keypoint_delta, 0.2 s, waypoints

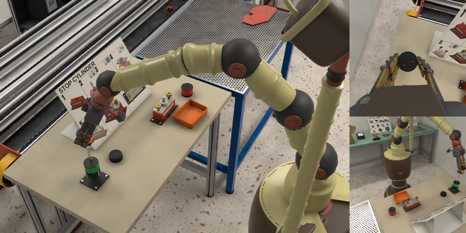R -333 1129 1069, -43 90 8, 20 1 98, 54. Base. Camera 1383, -1 70 72, 100 2 0

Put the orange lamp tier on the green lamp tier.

R501512500501500510497500491 B500500500
